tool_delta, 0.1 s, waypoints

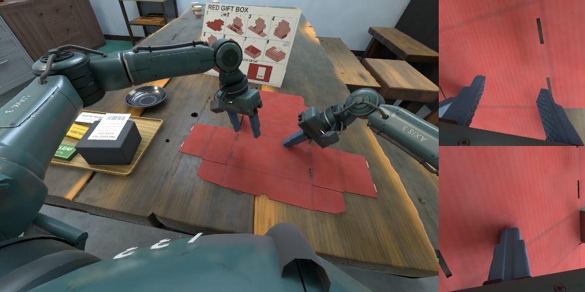R 214 402 395, -58 80 19, -76 -60 22, 0. L 79 349 394, 31 94 -12, -67 31 68, 62. Base. Head 18 47. Camera 417, 0 73 69, 100 0 0

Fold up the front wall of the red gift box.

R500489515503500500500 L543471503484509549507 B500500500 E497496
